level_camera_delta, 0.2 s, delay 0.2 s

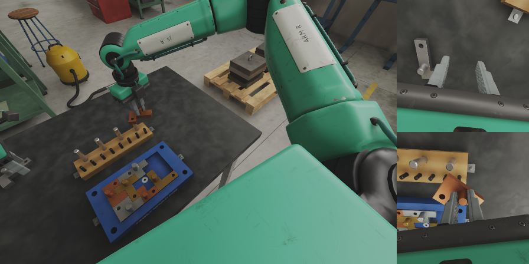R -208 425 424, -1 100 0, 56 0 83, 16. L -554 482 235, 0 100 0, 78 0 -63, 45. Base. Camera 572, 0 79 61, 100 0 0

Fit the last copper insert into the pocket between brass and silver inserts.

R535511411499557500484 L419509505500453500500 B500500500
